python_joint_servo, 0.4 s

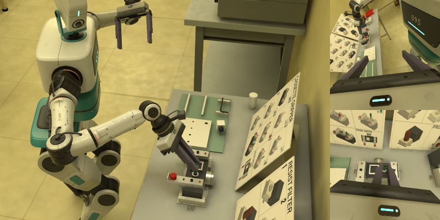R joints 128 87 -118 113 -113 73 49, 504 -500 112, 57 -23 -79, -37 -93 0, 16. L joints 68 42 -22 128 -65 90 -25, 303 60 261, 1 -78 -63, -92 25 -32, 128. Torso joints 290. Base. Camera 368 -1552 1269, 3 76 -65, 100 -5 -2
right.servo_j([2.232, 1.524, -2.057, 1.964, -1.964, 1.271, 0.857])
right.gripper.move(0.016)
left.servo_j([1.185, 0.732, -0.380, 2.242, -1.130, 1.570, -0.439])
left.gripper.move(0.128)
torso.move(0.290)
base.move(0.000, 0.000, 0.000)

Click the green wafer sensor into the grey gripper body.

right.servo_j([2.220, 1.528, -2.062, 1.967, -1.974, 1.257, 0.864])
right.gripper.move(0.000)
